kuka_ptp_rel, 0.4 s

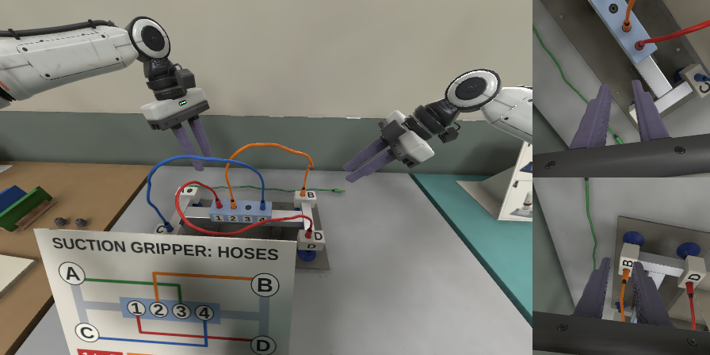R joints 87 57 -77 90 109 -77 -56, 529 -219 195, 14 50 -86, -99 6 -12, 29. L joints 108 35 -100 75 116 -92 -79, 521 180 228, -10 -19 -98, -88 48 0, 29. Torso joints 405. Base. Head 2 43. Camera 153 2 519, 73 2 -68, 3 -100 0

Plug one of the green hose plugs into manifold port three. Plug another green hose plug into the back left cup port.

R: PTP_REL {A1 6.18, A2 -12.25, A3 -5.91, A4 -7.31, A5 -14.28, A6 -11.09, A7 0.35}
R: GRIP(35.9)
L: PTP_REL {A1 2.72, A2 -1.61, A3 -4.75, A4 1.32, A5 -10.19, A6 0.04, A7 11.13}
L: GRIP(35.9)
